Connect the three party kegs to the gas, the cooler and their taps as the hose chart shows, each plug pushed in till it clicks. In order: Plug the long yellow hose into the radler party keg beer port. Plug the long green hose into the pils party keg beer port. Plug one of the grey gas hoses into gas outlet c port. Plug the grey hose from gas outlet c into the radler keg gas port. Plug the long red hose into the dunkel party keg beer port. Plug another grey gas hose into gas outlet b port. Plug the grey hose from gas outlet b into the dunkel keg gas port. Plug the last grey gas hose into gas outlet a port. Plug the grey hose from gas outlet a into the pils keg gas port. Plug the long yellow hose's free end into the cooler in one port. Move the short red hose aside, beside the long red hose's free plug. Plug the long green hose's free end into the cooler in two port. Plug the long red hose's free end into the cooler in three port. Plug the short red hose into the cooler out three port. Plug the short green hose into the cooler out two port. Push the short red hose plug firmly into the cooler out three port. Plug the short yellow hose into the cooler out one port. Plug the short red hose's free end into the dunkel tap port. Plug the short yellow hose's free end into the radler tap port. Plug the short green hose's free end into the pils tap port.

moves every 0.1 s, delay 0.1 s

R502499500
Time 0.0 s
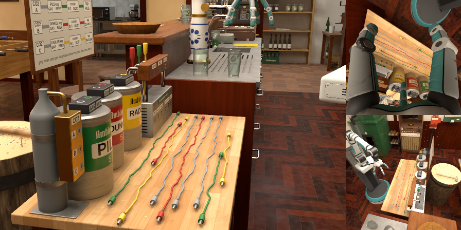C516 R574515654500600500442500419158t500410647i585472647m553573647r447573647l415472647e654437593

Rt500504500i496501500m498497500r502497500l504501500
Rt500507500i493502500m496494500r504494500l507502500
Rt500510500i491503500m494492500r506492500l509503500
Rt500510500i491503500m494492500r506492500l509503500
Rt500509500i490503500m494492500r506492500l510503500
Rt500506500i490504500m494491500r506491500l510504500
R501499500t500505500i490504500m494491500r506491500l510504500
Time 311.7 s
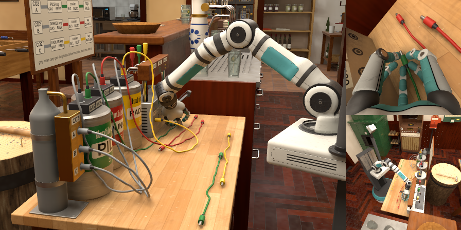C516 R508628698524569568476572435024t500479646i521493646m512515646r487515646l479493647e563524615

Rm499501500r501501500l502501499
Rt500501500i498501499m499501500r501501500l502501499
Ri499500500
hold
hold
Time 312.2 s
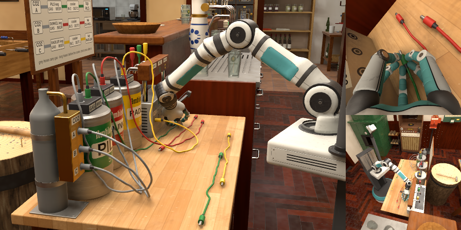C516 R508628698524569568476573435020t500481646i518494645m512513645r488513645l483495646e563524615

hold
hold
Rt500503498i495502498m496498499r504498498l504501498
Rt500508496i489504494m492492495r508492494l511503494
Rt500512493i483506490m488487490r512487490l517505490
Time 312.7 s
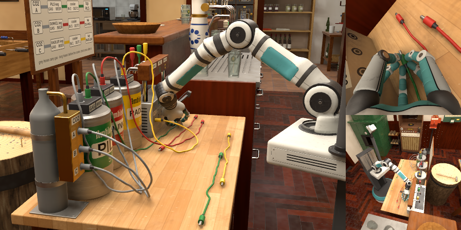C516 R508629698524569568476573435019t500482646i517494645m511513645r488513645l484495645e563524615

Rt500510494i485505491m488488490r512488490l515505491
Rt500507496r512490492
hold
hold
Rm488489491
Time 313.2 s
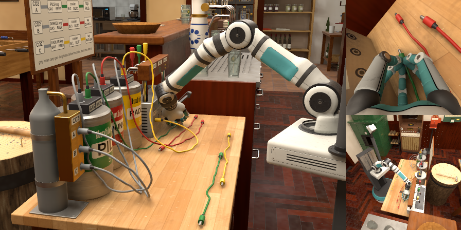C516 R508629699525568569477573436009t500489642i509497641m510509644r490508643l491497642e563524615

Rt500507496
Rr512490491
hold
Rl511504493
hold
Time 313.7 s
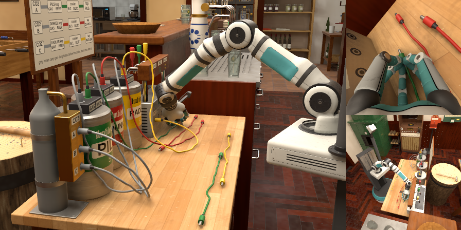C516 R508629699525568569477573436008t500489642i509497641m510509644r490508644l491497642e563524615

hold
Rm488489490
R501499500
hold
hold
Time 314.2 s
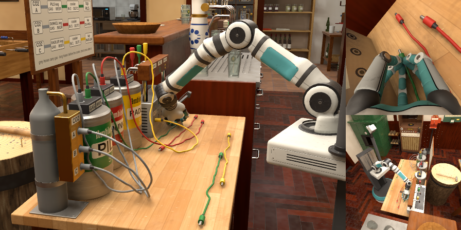C516 R508629699525568569477573436008t500489642i509497641m510509644r490508644l491497642e563524615

hold
hold
hold
hold
hold
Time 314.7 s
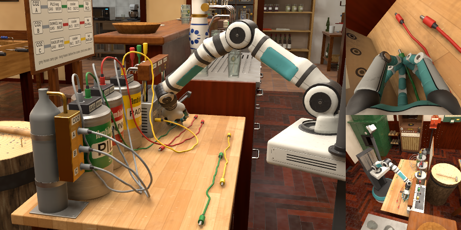C516 R508629698525568569477573436008t500489642i509497641m510509644r490508644l491497642e563524615

hold
hold
hold
hold
hold
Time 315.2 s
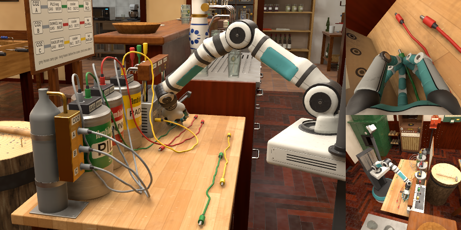C516 R508629698525568569477573436008t500489642i509497641m510509644r490508644l491497642e563524615

hold
hold
hold
hold
hold
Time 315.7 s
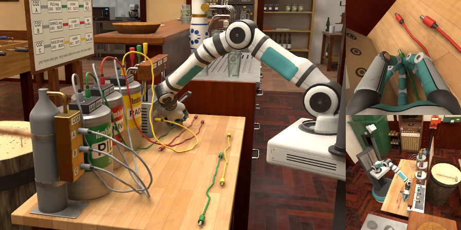C516 R508629698525568569477573436008t500489642i509497641m510509644r490508644l491497642e563524615

hold
hold
hold
hold
hold
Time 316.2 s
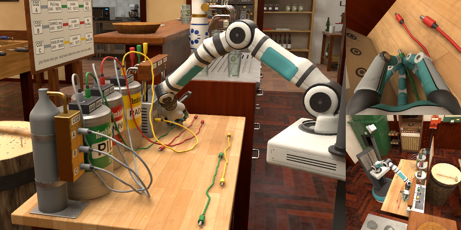C516 R508629698525568569477573436008t500489642i509497641m510509644r490508644l491497642e563524615

hold
hold
hold
hold
hold
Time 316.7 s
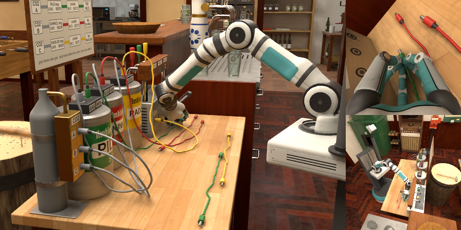C516 R508629698525568569477573436008t500489642i509497641m510509644r490508644l491497642e563524615

hold
hold
hold
hold
hold
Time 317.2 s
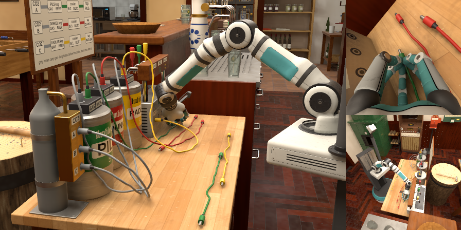C516 R508629698525568569477573436008t500489642i509497641m510509644r490508644l491497642e563524615

hold
hold
hold
hold
hold
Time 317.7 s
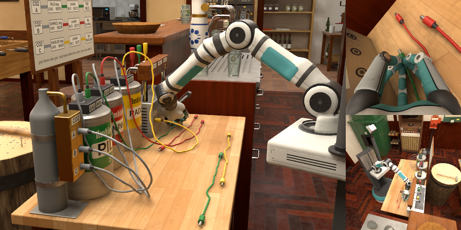C516 R508629698525568569477573436008t500489642i509497641m510509644r490508644l491497642e563524615

hold
R501497500
R501493500
R501488500
R501482500
